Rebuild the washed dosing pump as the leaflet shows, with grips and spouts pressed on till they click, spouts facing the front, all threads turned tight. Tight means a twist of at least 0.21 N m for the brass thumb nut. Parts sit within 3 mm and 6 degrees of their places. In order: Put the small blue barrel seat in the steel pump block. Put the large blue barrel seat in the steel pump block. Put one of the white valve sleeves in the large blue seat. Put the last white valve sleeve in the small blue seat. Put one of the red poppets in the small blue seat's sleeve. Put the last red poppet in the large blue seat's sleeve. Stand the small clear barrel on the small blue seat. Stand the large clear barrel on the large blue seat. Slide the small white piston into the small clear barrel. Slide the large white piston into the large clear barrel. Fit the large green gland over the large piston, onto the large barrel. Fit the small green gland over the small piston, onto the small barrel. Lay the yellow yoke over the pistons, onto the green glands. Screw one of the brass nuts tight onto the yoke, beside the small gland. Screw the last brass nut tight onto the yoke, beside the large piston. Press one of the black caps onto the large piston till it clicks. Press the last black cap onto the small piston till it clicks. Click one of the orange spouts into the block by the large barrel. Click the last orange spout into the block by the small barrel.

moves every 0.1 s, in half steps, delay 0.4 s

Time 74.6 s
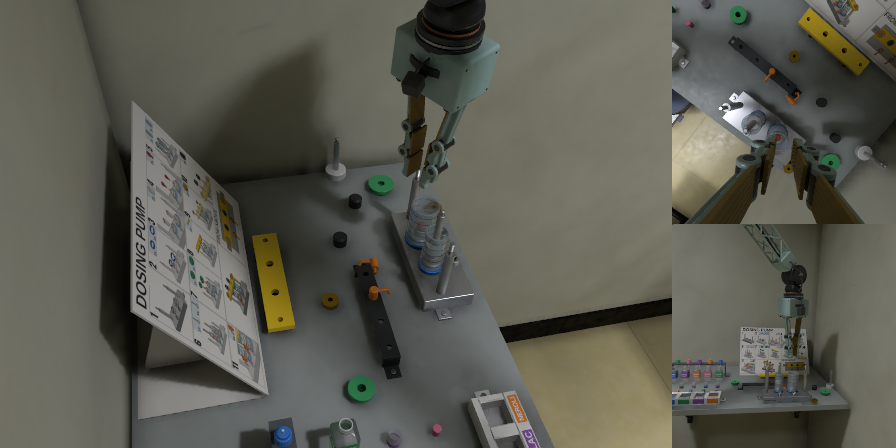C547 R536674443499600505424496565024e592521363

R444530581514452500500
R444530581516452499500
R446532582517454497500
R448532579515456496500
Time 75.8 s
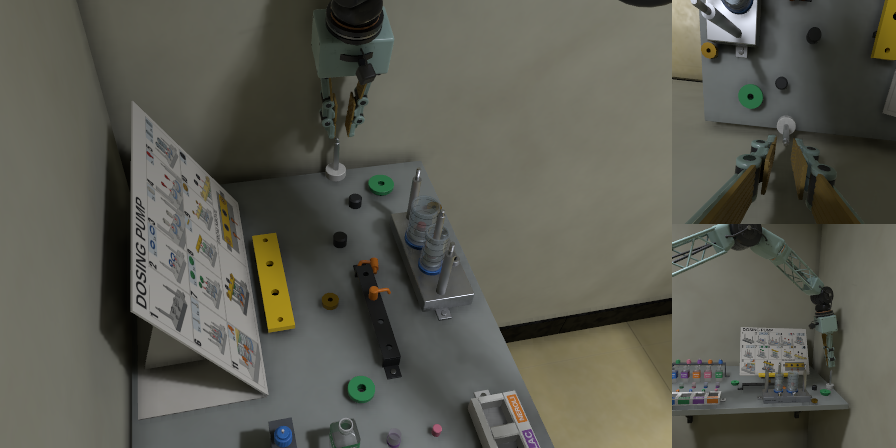C547 R506691489495598521403500477024e573556386

hold
R498518499
R499540497
R500556500
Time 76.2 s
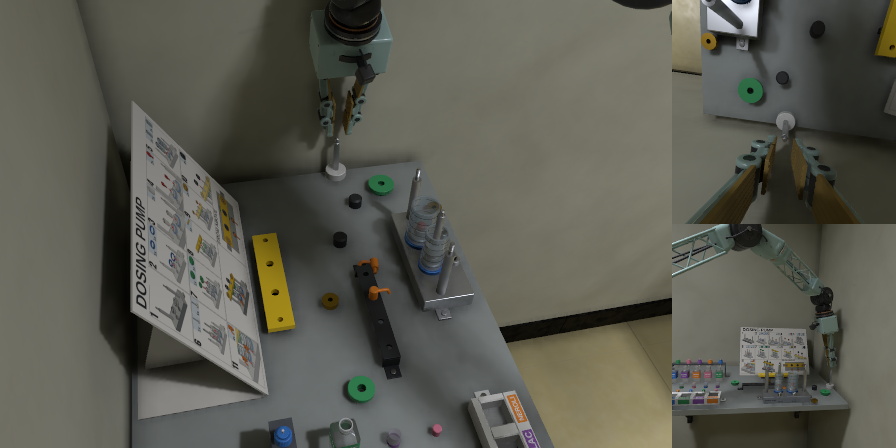C547 R506691489495597522403500477024e573555385

R500556500
R500544500502500501500
R501530498
hold
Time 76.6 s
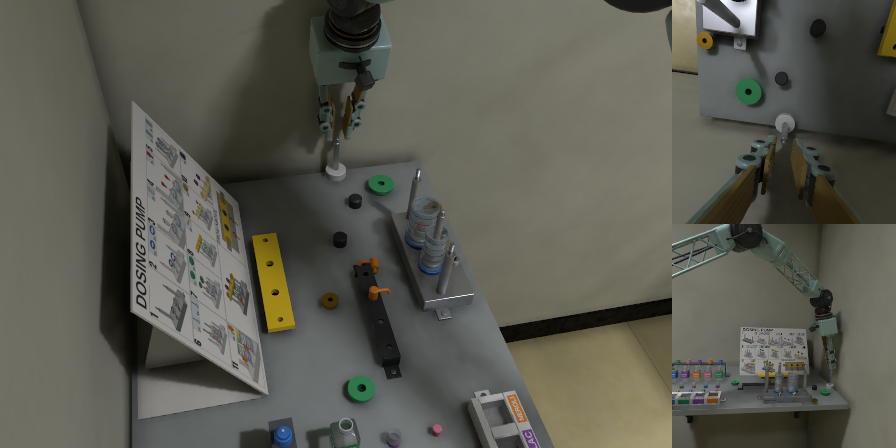C547 R506697488495597522403500477024e572559387

R500502500
hold
R500500500500500500484
hold
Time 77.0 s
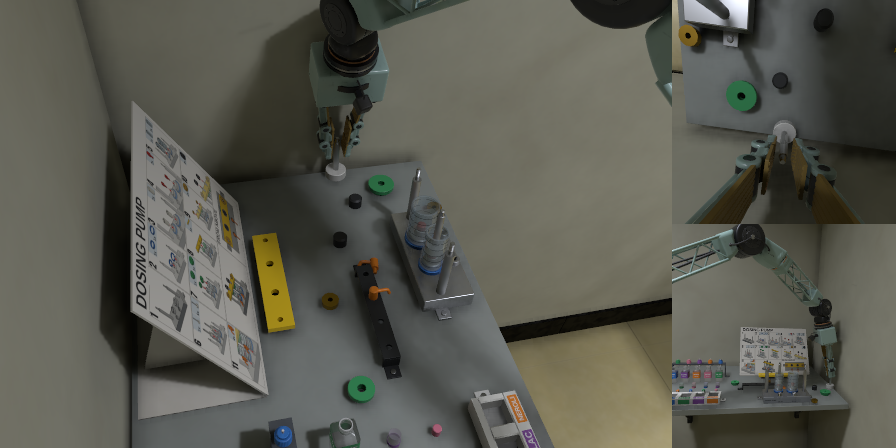C547 R506705488495597523403500477024e571562388

hold
hold
hold
hold
R503482495500500500497
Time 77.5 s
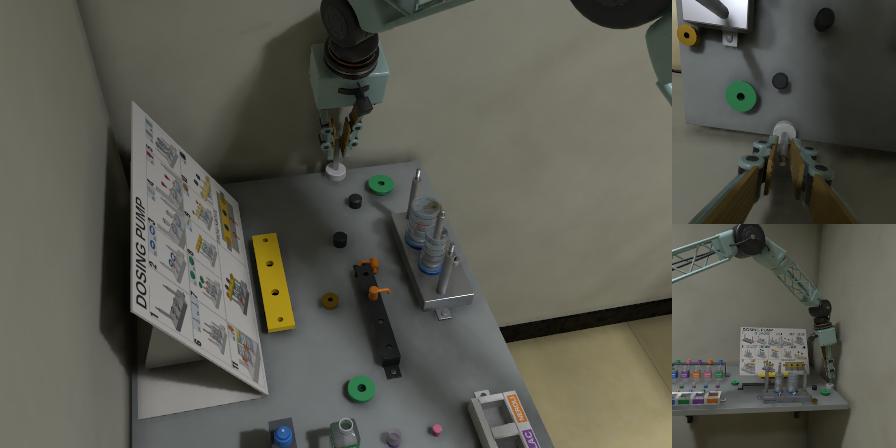C547 R506705488494597523403500477011e571562388

R511464488500500500497
R524446468500500500497
R537442453500500500504
R545434441498500499500
R548434441
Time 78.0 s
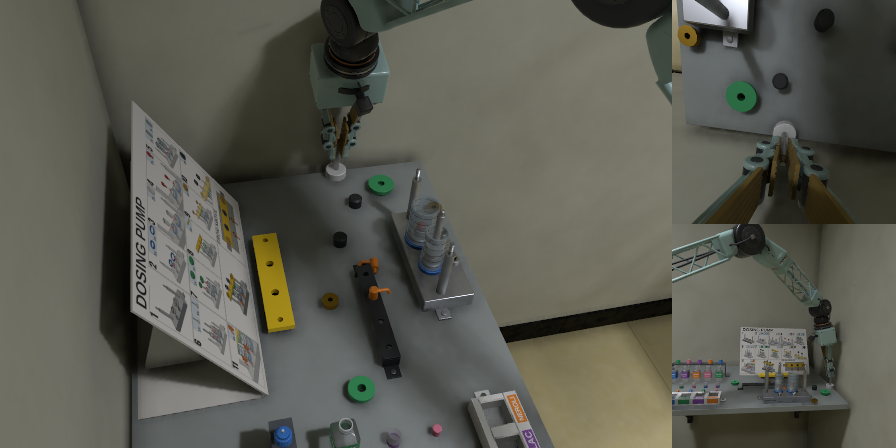C547 R506703488494597523403500477011e572558387

R548436441
R545436441
R545434441
R548436441
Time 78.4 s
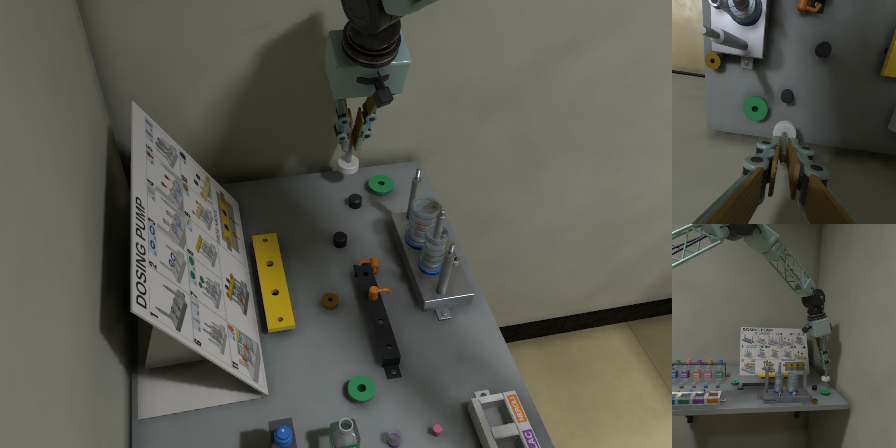C547 R514690477493597525403499477011e580539377

R548434441
R546438440
R550454435
R555476431
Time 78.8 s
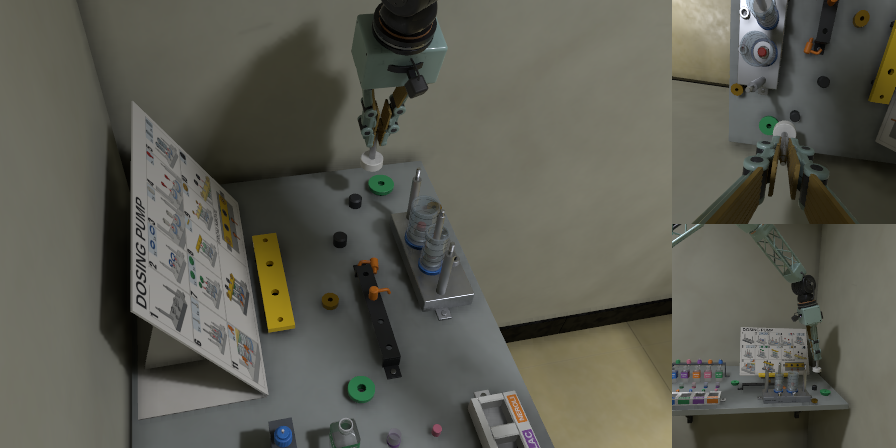C547 R525676464493597525403499477011e589523365

R551510436
R545538446
R529546464
R518536478
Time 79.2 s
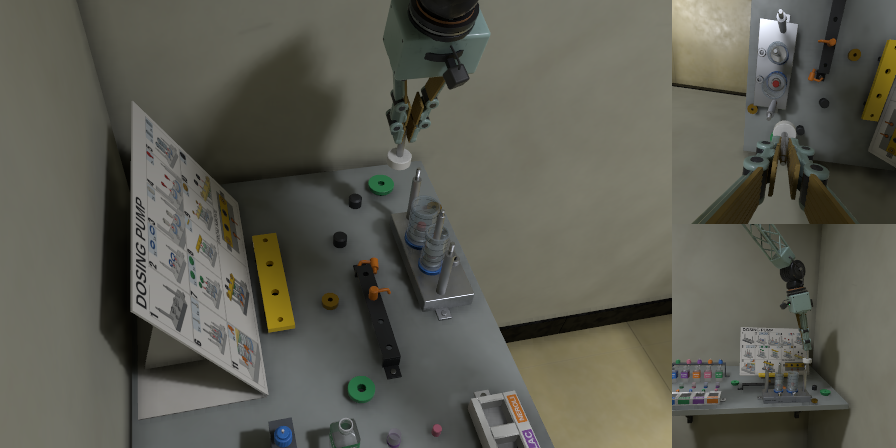C547 R536664450493597525403499477011e598510353

R507520490
hold
hold
R500498500
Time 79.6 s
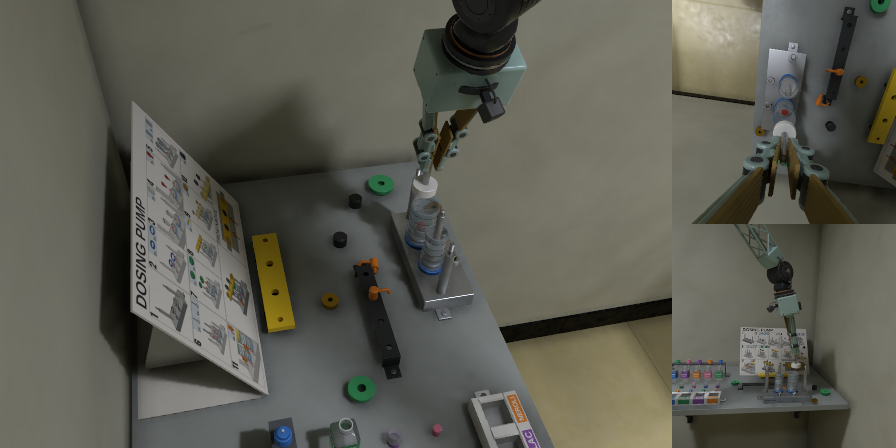C547 R544672440494597524403500477011e600508351

hold
hold
hold
hold
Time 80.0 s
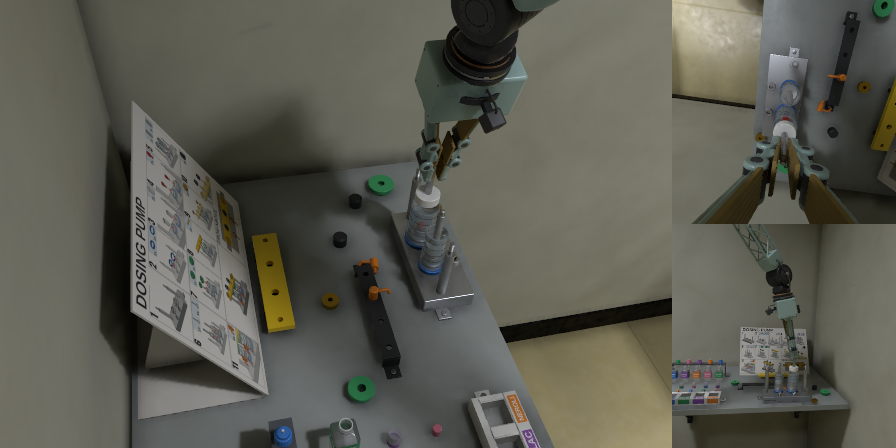C547 R544673439495597523403500477011e600509352

R502498501
hold
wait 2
R499508497
R499518497
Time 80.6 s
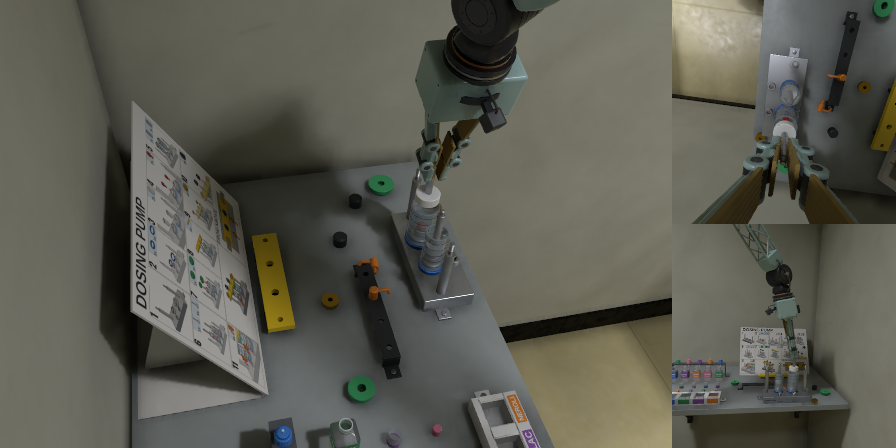C547 R545673439494597523403500477011e600509351

R498520499
R500518500
R501526498
R500536500
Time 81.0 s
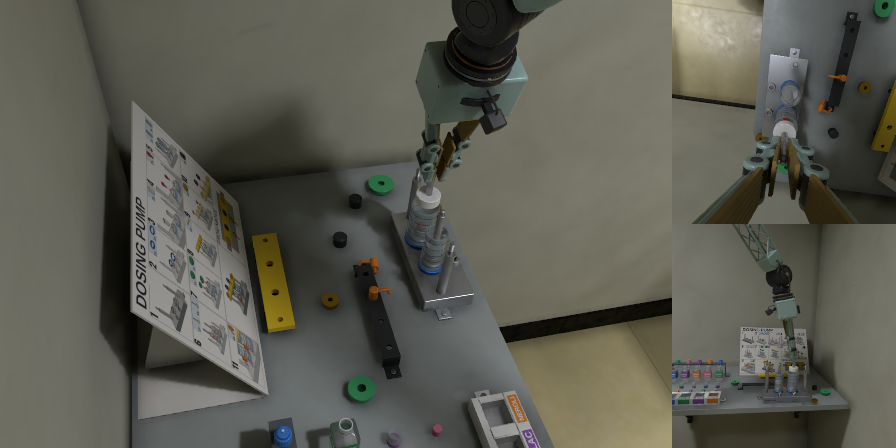C547 R545675439494597523403500477011e599509352

R500542500
R500544500
R501538498
R501534498
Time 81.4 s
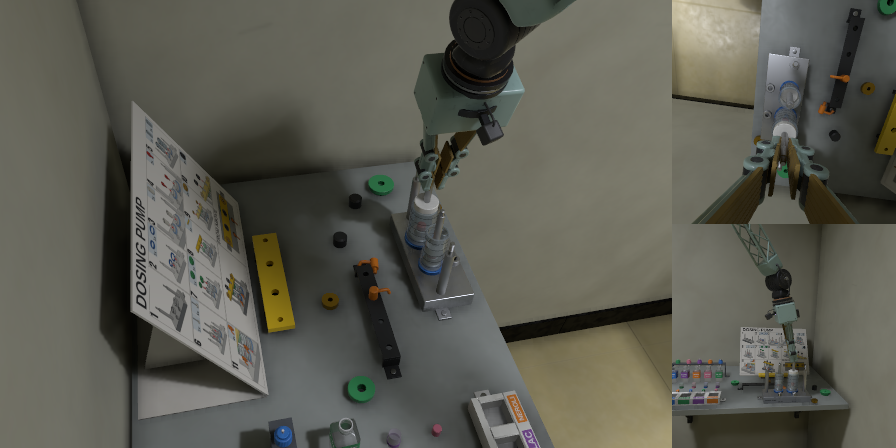C547 R545680439494597523403500477011e598511354

R501530498
R500528500
R500522500
hold
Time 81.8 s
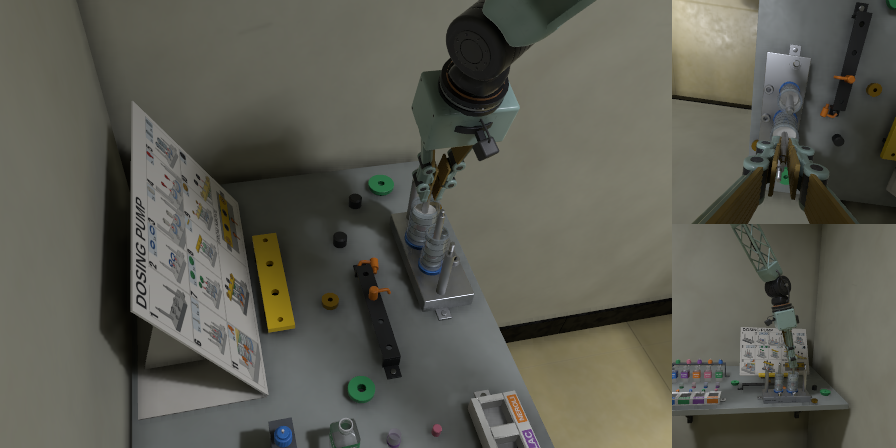C547 R545685439494597524403500477011e595514357

hold
R500506500
R500502500498500499510
R500500500498500499508
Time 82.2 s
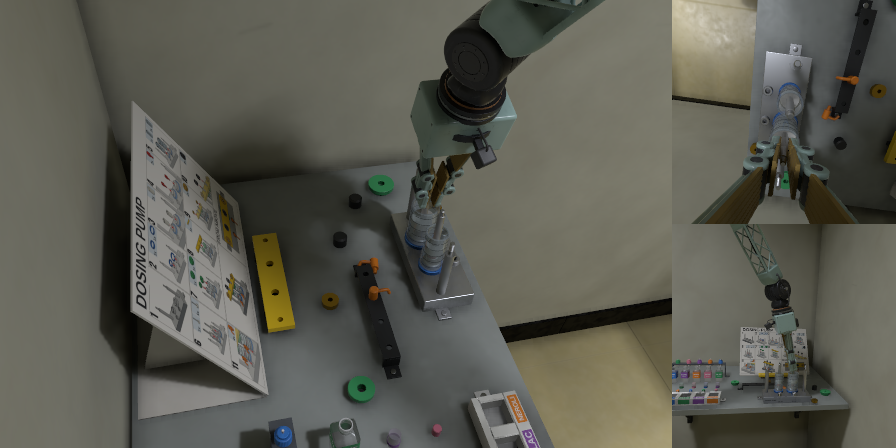C547 R545688439494597524403500477011e595515358

hold
hold
hold
hold
R500478500
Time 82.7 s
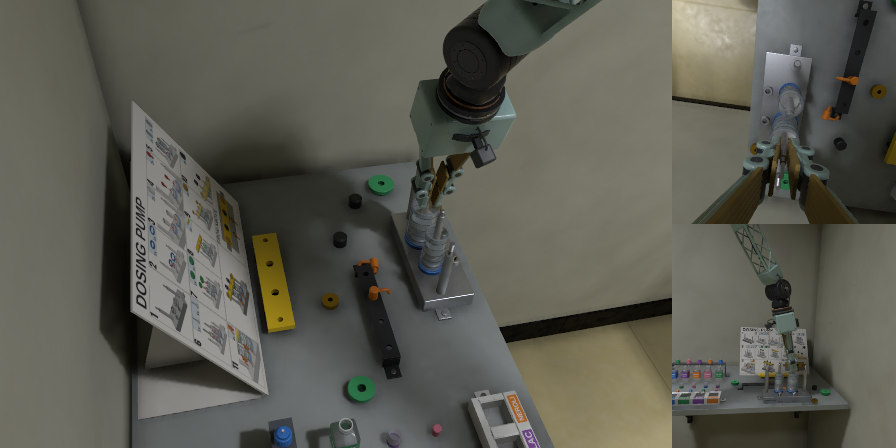C547 R545688439495597523403500477019e594515358

R499452502500500500505
R496428509497500501500
R490430525496500499524
R480464557491500499500
R469506581486500495527
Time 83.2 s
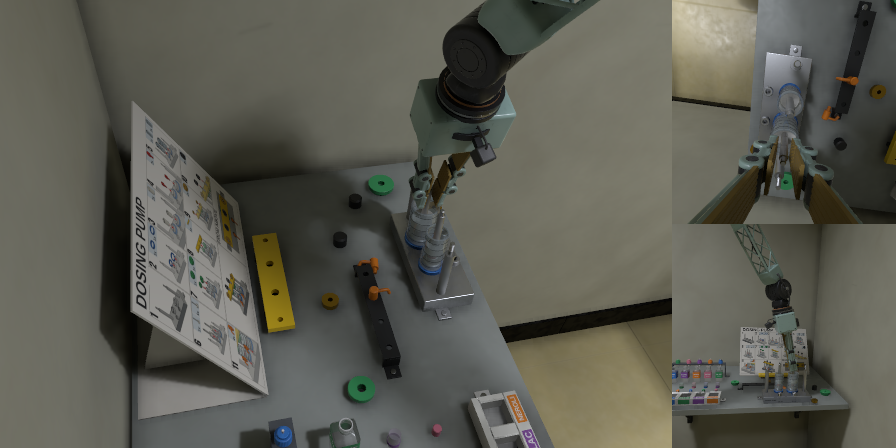C547 R545685439495597523403500477019e596513356

R466542591486500495500
R468554582488500496513
R474568570491500499500
R476586563493500500500
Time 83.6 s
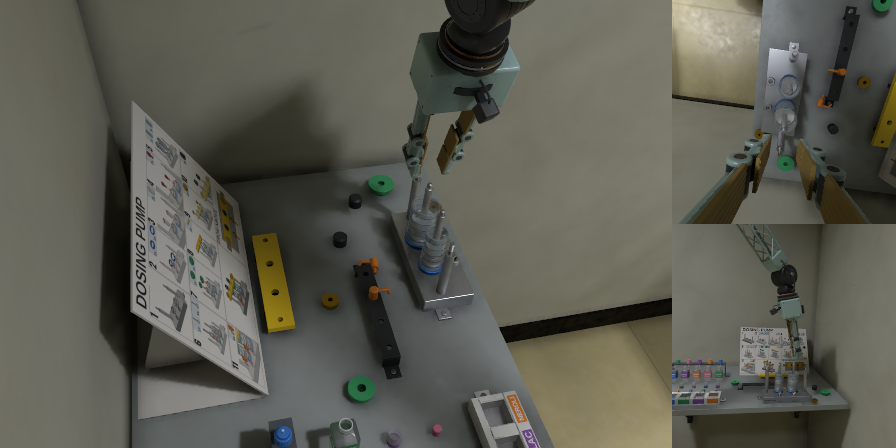C547 R541673447495598518403500477048e596516361

R479590556494500501500
R479588556496500502500
R480588554496500502500
R482580551496500499500
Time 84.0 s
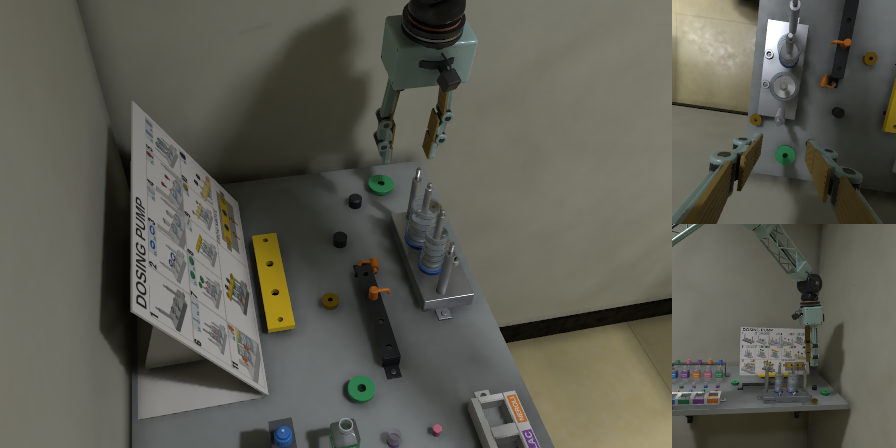C547 R535686464499600507403501477066e588536379

R487564540497500501500
R492544526
R496520512503500502500
hold
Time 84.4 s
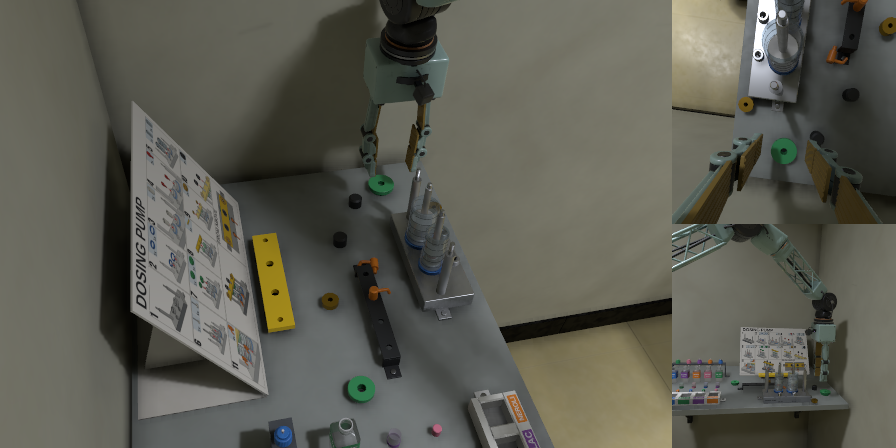C547 R530704476500600501403500477066e582557393

hold
hold
R500518500
R500532500
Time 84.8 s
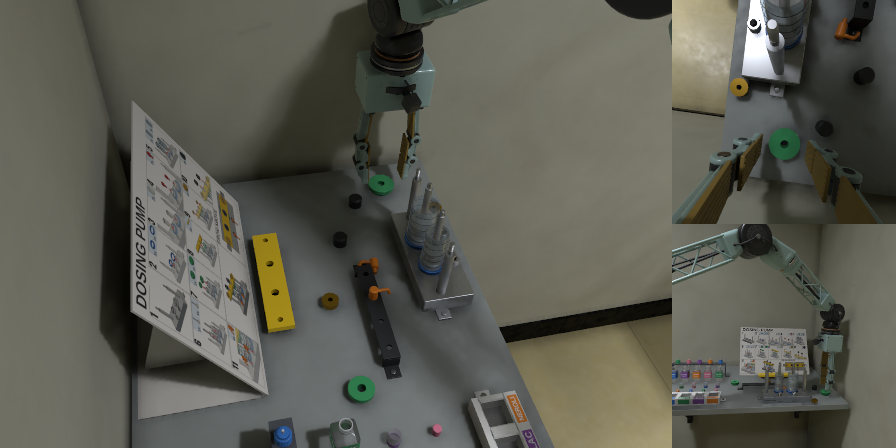C547 R529712481500600499403500477066e581564396

R500532500
R500520500
R500508500
hold
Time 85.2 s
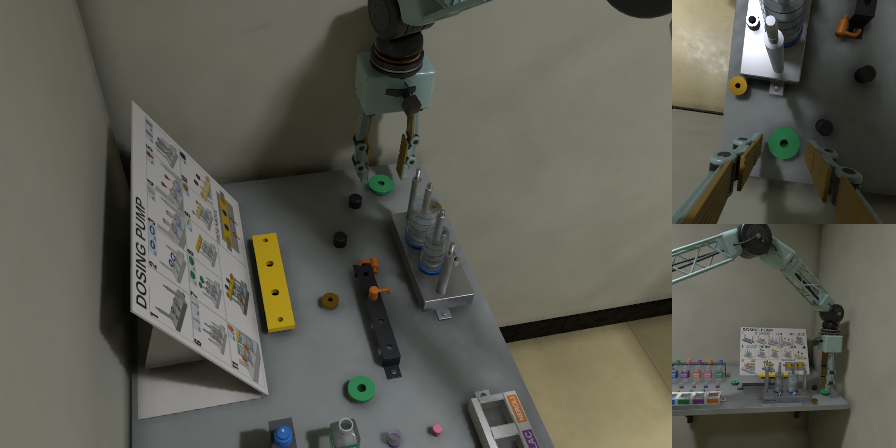C547 R529714481500600500403500477066e581565397

hold
R500500500500500500480
hold
hold
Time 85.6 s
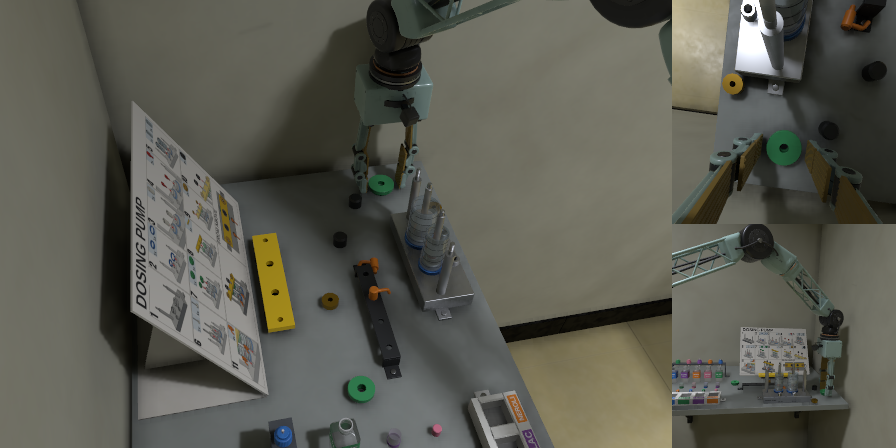C547 R529718481500600500403500477066e580567398

hold
hold
hold
hold
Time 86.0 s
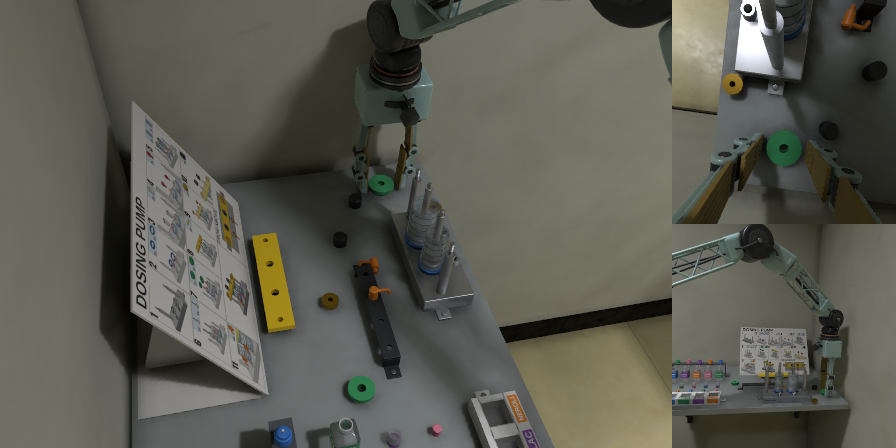C547 R529718481500600500403500477050e580567398

hold
R501482498
R502462494
R508438481
R513428467
R516418460
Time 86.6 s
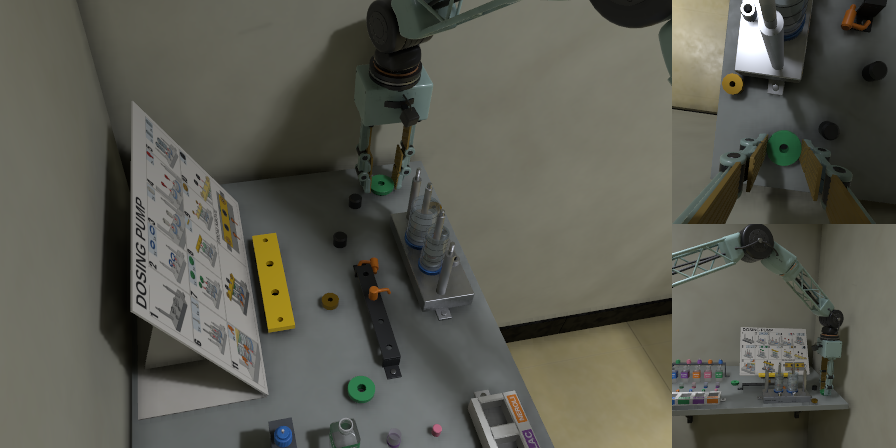C547 R529717481500600500403500477050e580566397

R518414456
R518416456
R518414456
R516416455
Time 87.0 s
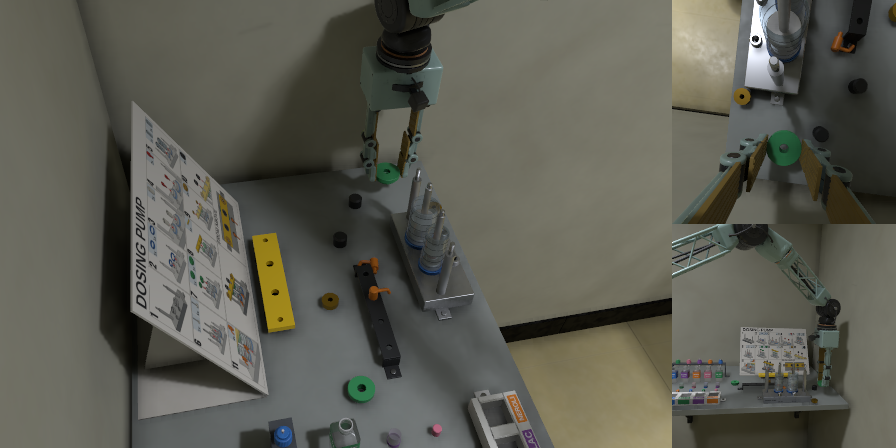C547 R531699473499600502403499477050e584552390

R518420452
R525434439
R529452426
R531470419
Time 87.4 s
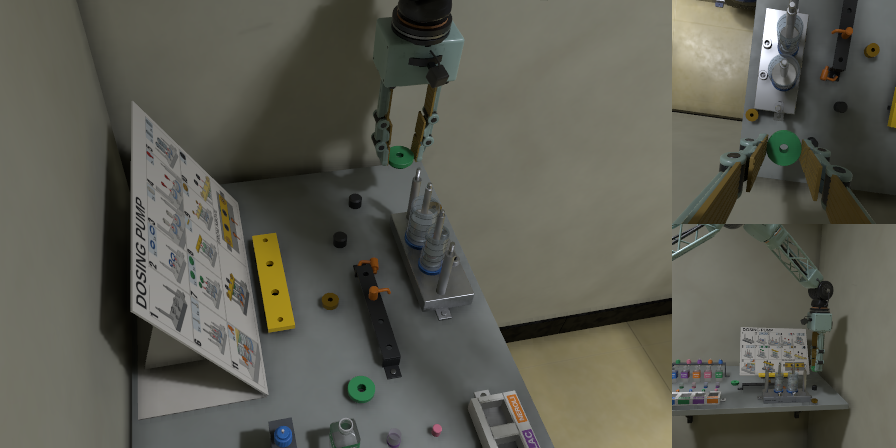C547 R535683465499600502403499477050e590535379

R529484423
R522500443
R514510466
R506512485
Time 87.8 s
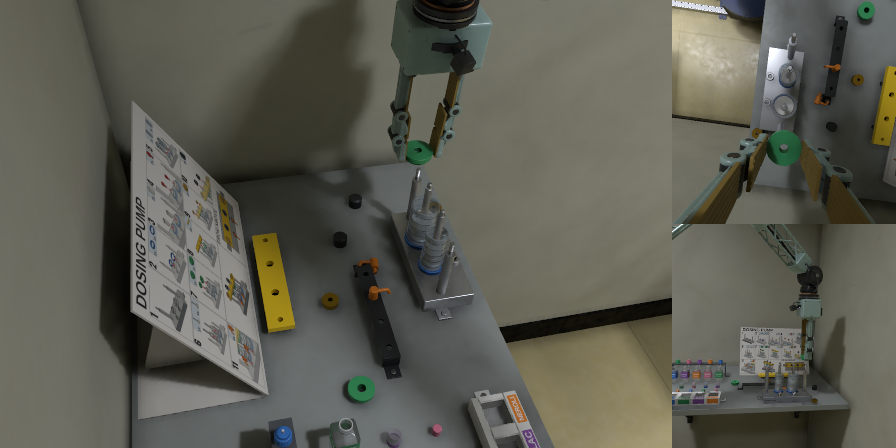C547 R541672449499600502403499477050e596521366

hold
hold
hold
hold
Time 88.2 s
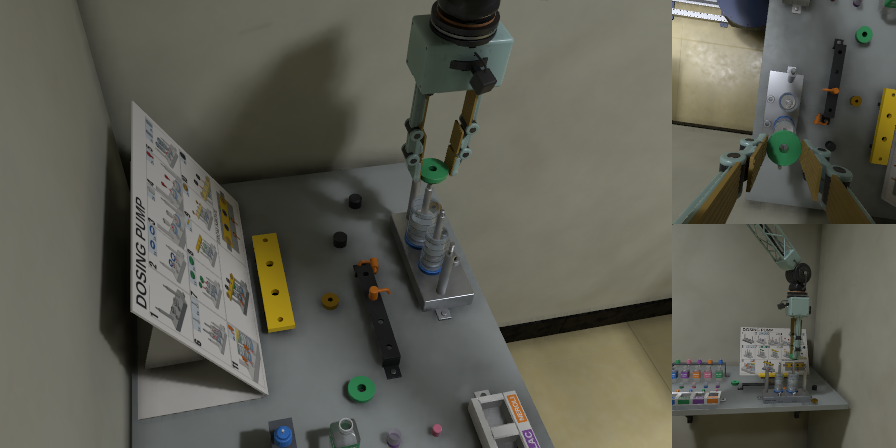C547 R544673440500600501403500477050e597516362

hold
R500508500
R500518500
R500522500
R500518500
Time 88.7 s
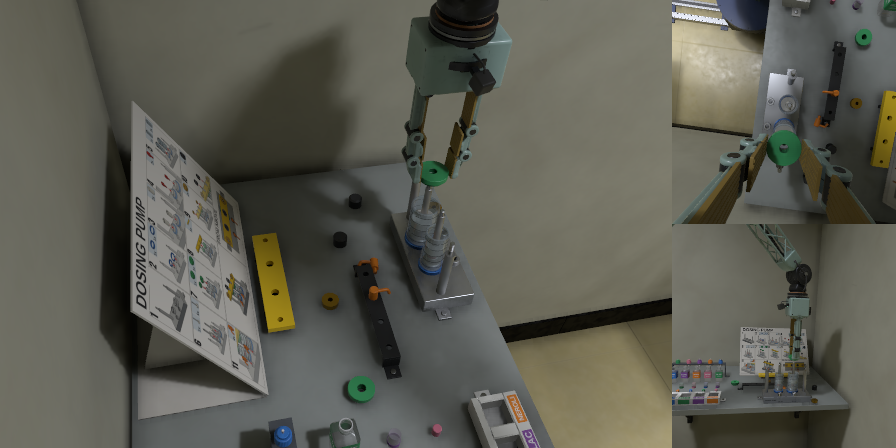C547 R544673440500600500403500477050e597517362

R500524500
R500534500
R499540502
R500538500
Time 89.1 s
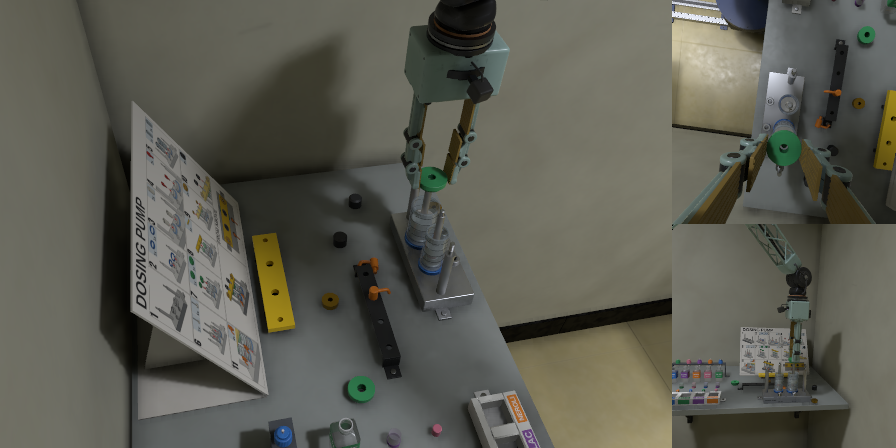C547 R544677440500600500403500477050e596519364

R500532500
R500524500
R501520498
R500520500
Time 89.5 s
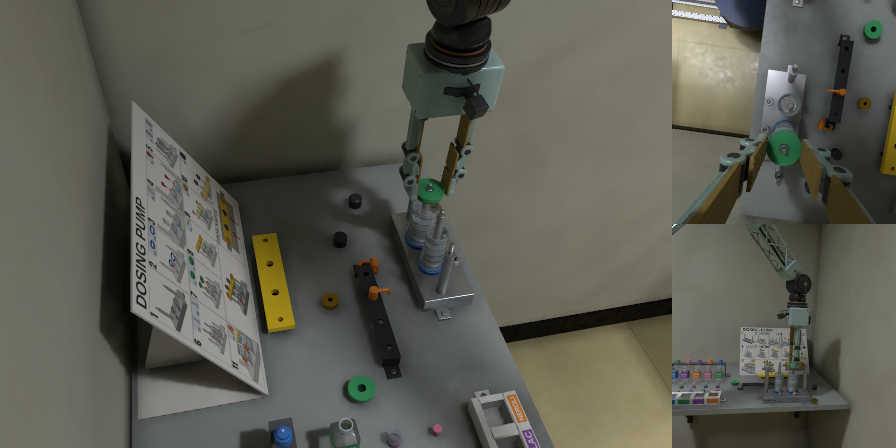C547 R544685440500600500403500477050e594522367

R500512500
hold
hold
hold
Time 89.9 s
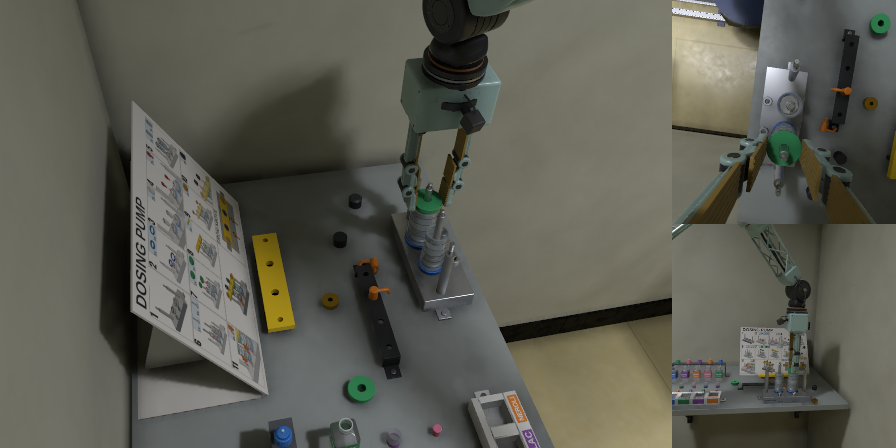C547 R544690441500600500403500477050e593524369

hold
R500500500500500500510
R500500500500500500509
hold
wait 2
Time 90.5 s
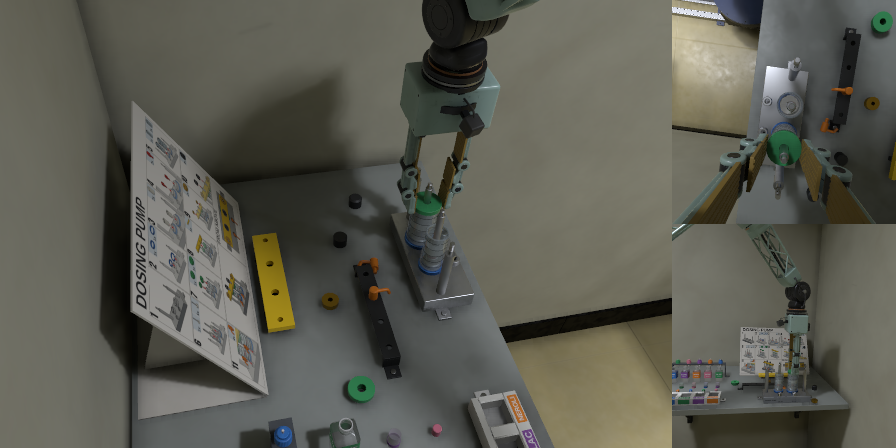C547 R544690440500600500403500477050e592525369

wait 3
R499478497
R497454491
R488436468
R478436444
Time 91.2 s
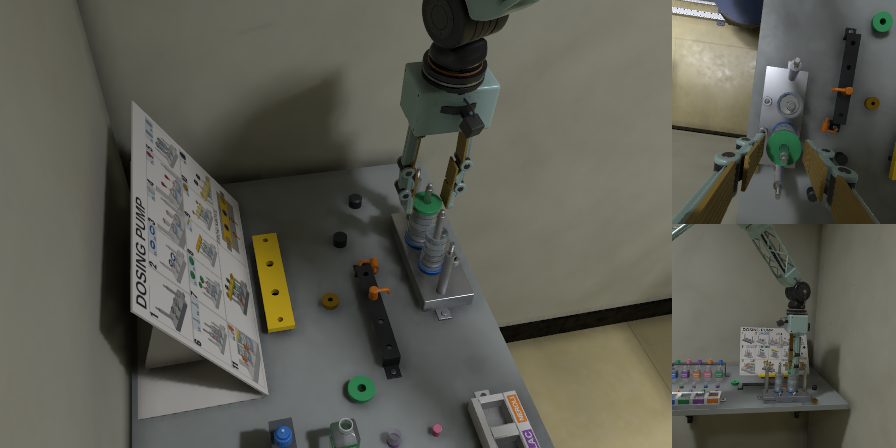C547 R544690440500600500403500477059e592525369

R472450425
R469470415
R466504411
R469530411497500501497
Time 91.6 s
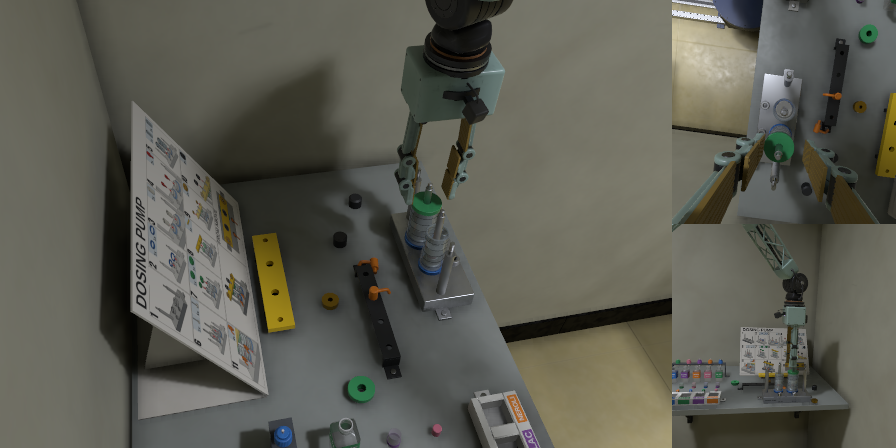C547 R542678434500600501403500477059e595517360

R469548418497500501500
R471554422
R470558421
R472556420
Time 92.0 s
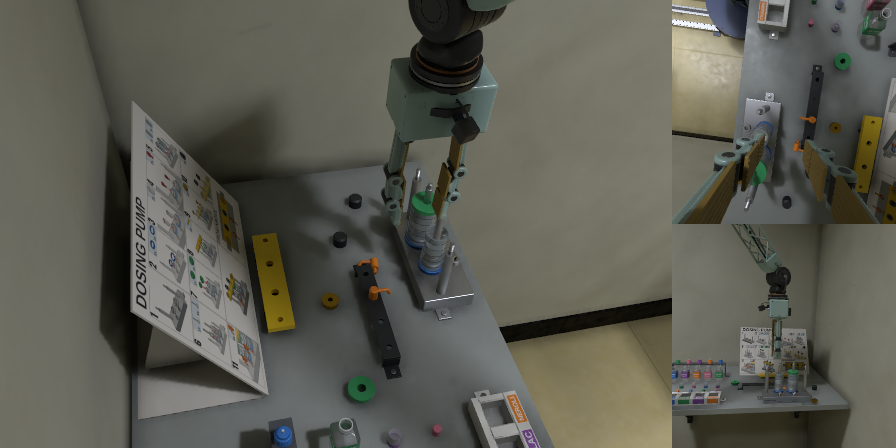C547 R534679412500600501403500477059e591511349

R472556420
R471556422
R471558422
R472556420
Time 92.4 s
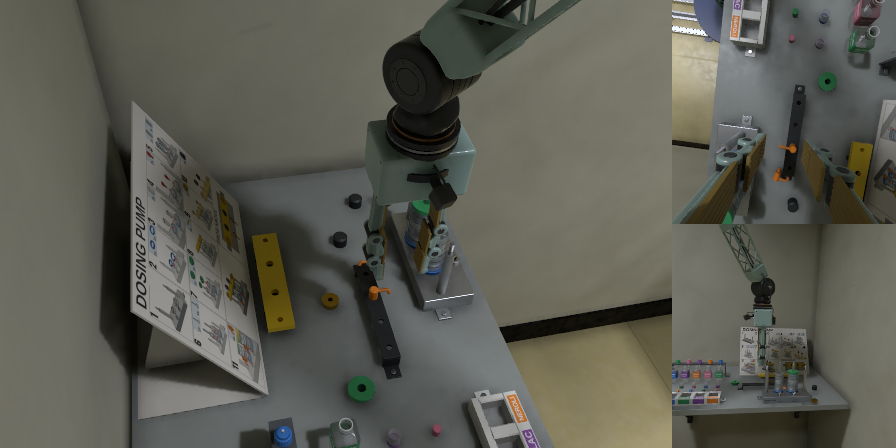C547 R528691395500600501403501477056e582514345

R473556423
R476550430
R480538445
R487526462
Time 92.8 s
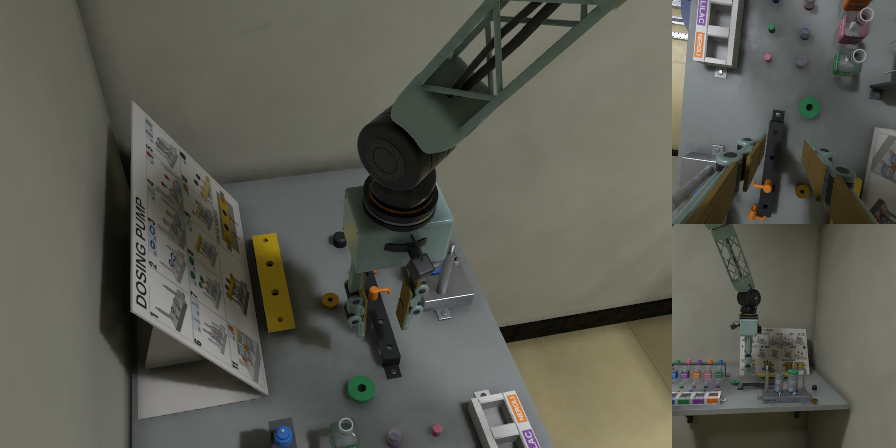C547 R522703380500600501403501477056e571518340

R494512484
R498502496
R500498500497500501500
hold
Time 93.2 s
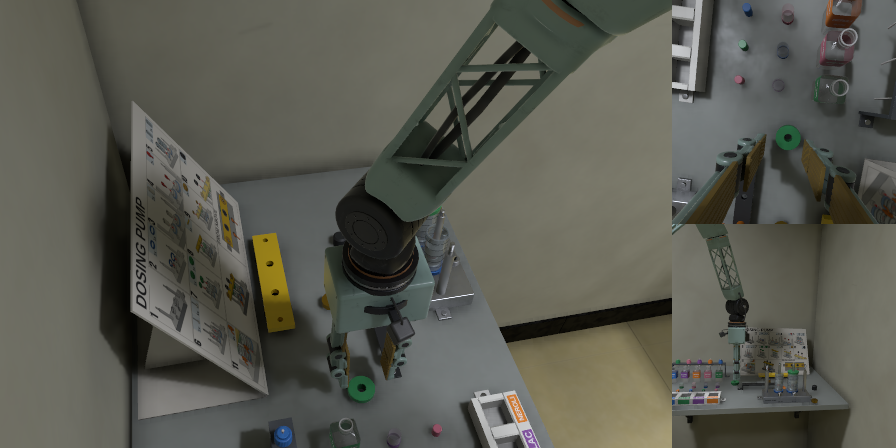C547 R518712367500600501403501477056e563522336

hold
R500516500
R498532499
R498532499
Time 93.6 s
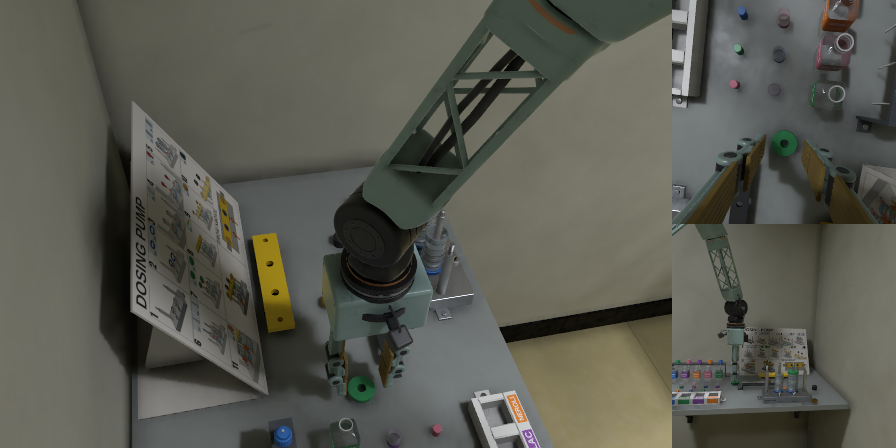C547 R517712367500600500403500477056e563522336

R501520498
hold
hold
R500500500
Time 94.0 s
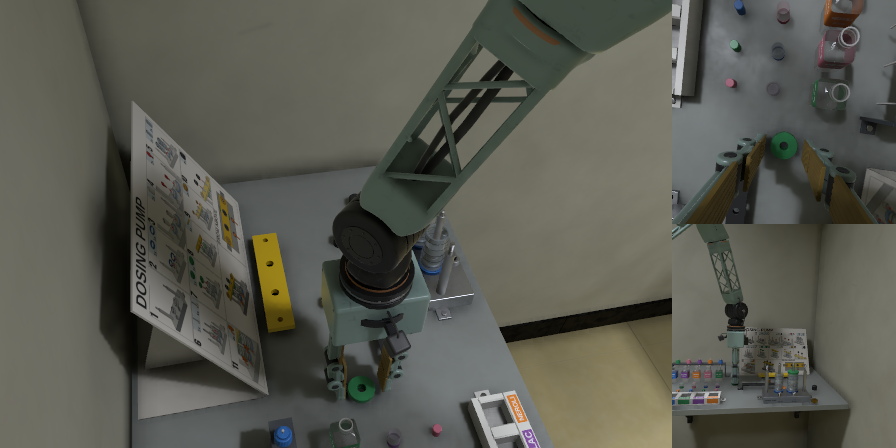C547 R517717367500600500403500477056e560526338

R500500500500500500480
hold
R500500500
hold
hold
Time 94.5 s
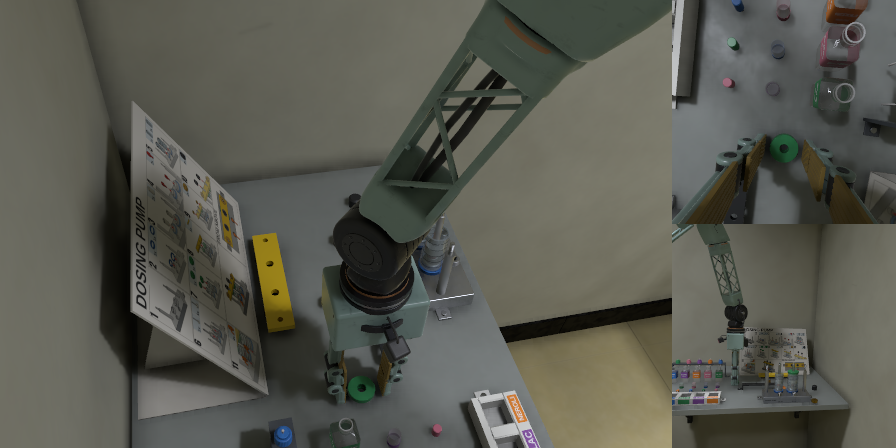C547 R517718367500600500403500477056e560526339

hold
R500500500500500500495
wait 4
R502484504
R507466515
R518450534
R527446555
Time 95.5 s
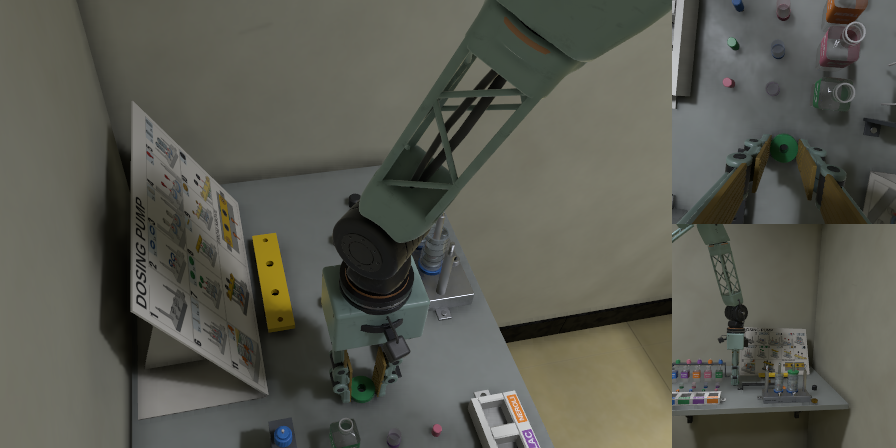C547 R517718367500600500403500477040e560526339

R534444567
R537442569
R539444570
R537442569
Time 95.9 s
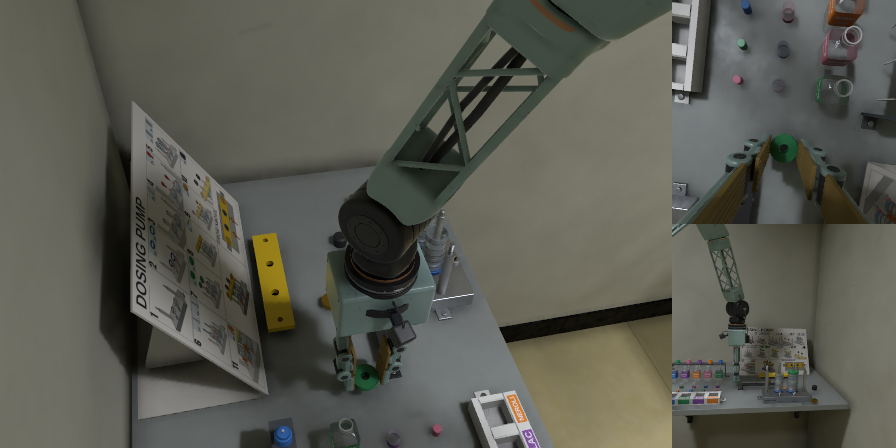C547 R520710372500600500403500477040e568520340

R536442571
R536442571
R537444569
R536444571
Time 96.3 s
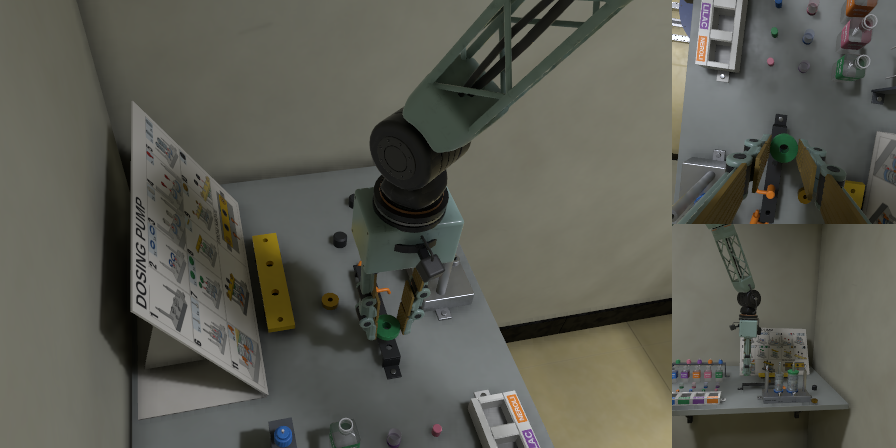C547 R529695389499600499403499477040e580514344

R536444571
R537448574
R538456572
R536466568
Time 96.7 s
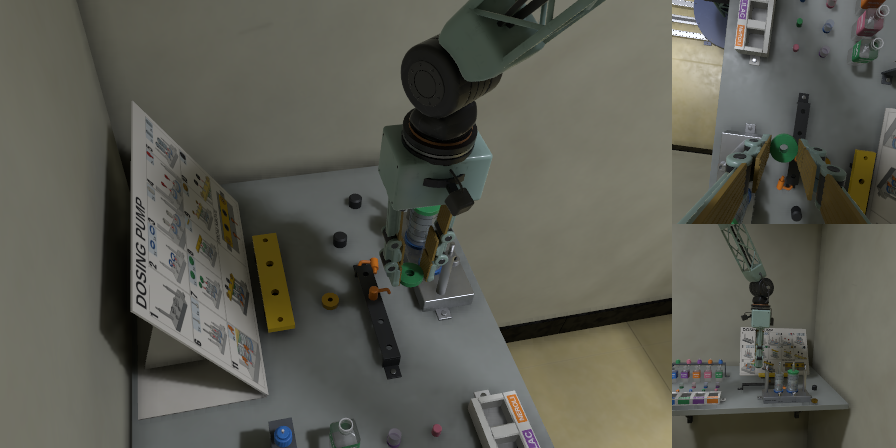C547 R536684402499600499403499477040e591510347

R527486555
R520500538
R509506518
hold
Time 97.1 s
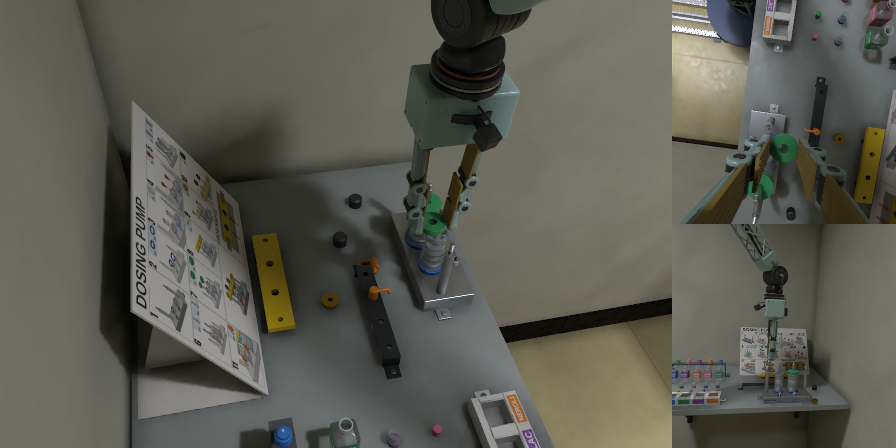C547 R544673418499600499403499477040e599509351

hold
hold
hold
R500510500
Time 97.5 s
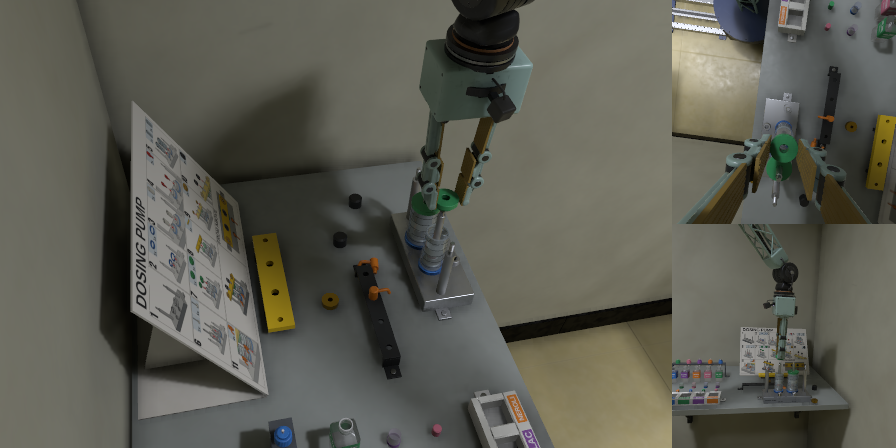C547 R548672425500600499403500477040e600510354

R501518498
R500520500
R500518500
R500526500
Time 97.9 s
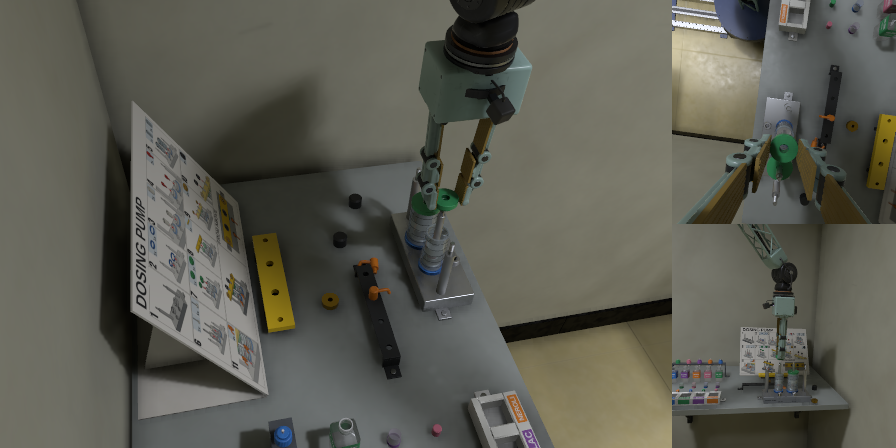C547 R548673425500600500403500477040e599510354

R500536500
R500540500
R500538500
R500532500
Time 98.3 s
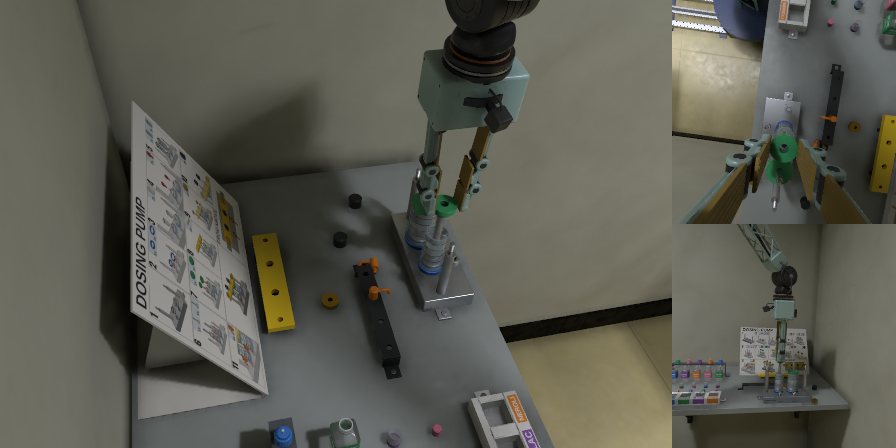C547 R548678425500600500403500477040e598512356

R500526500502500501500
R500522500
R501518498
R500510500
